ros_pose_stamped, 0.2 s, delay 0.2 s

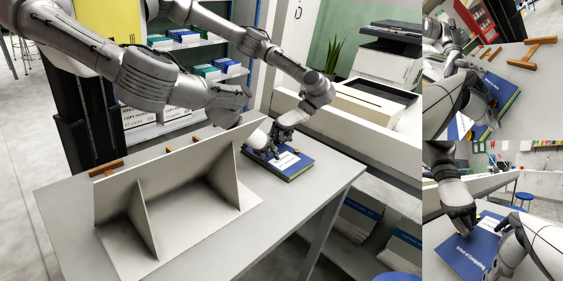R 567 207 38, -1 53 -85, 100 -3 -3, 73, tips 9 -11 132, 16 110 135, 7 47 81, -11 43 72. L 595 307 27, -2 -2 -100, 58 81 -3, 6, tips 17 -34 121, 18 -67 123, 7 -47 76, -11 -43 68. Base. Camera 832 -529 565, -45 70 -55, 82 57 4
right_pose: {position: {x: 0.5668, y: 0.2070, z: 0.0377}, orientation: {x: -0.692, y: -0.667, z: -0.189, w: 0.202}}
right_gripper: {position: 0.0731}
right_thumb: {thumb_x: 0.0087, thumb_y: -0.0107, thumb_z: 0.1322}
right_index: {index_x: 0.0164, index_y: 0.1099, index_z: 0.1346}
right_middle: {middle_x: 0.0065, middle_y: 0.0472, middle_z: 0.0806}
right_ring: {ring_x: -0.0109, ring_y: 0.0434, ring_z: 0.0715}
left_pose: {position: {x: 0.5946, y: 0.3069, z: 0.0270}, orientation: {x: -0.307, y: -0.952, z: 0.015, w: 0.008}}
left_gripper: {position: 0.0063}
left_thumb: {thumb_x: 0.0171, thumb_y: -0.0344, thumb_z: 0.1213}
left_index: {index_x: 0.0183, index_y: -0.0669, index_z: 0.1235}
left_middle: {middle_x: 0.0071, middle_y: -0.0470, middle_z: 0.0762}
left_ring: {ring_x: -0.0107, ring_y: -0.0433, ring_z: 0.0679}
base: {forward: 0.0000, left: 0.0000, turn_left: 0.000}

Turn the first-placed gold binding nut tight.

right_pose: {position: {x: 0.5639, y: 0.2072, z: 0.0256}, orientation: {x: -0.690, y: -0.670, z: -0.185, w: 0.202}}
right_gripper: {position: 0.0578}
right_thumb: {thumb_x: 0.0094, thumb_y: -0.0060, thumb_z: 0.1337}
right_index: {index_x: 0.0136, index_y: 0.0971, index_z: 0.1367}
right_middle: {middle_x: 0.0063, middle_y: 0.0469, middle_z: 0.0811}
right_ring: {ring_x: -0.0103, ring_y: 0.0431, ring_z: 0.0713}
left_pose: {position: {x: 0.5949, y: 0.3100, z: 0.0260}, orientation: {x: 0.092, y: -0.996, z: 0.017, w: -0.002}}
left_gripper: {position: 0.0097}
left_thumb: {thumb_x: 0.0171, thumb_y: -0.0324, thumb_z: 0.1213}
left_index: {index_x: 0.0184, index_y: -0.0699, index_z: 0.1226}
left_middle: {middle_x: 0.0071, middle_y: -0.0470, middle_z: 0.0761}
left_ring: {ring_x: -0.0107, ring_y: -0.0433, ring_z: 0.0675}
base: {forward: 0.0001, left: 0.0000, turn_left: 0.000}
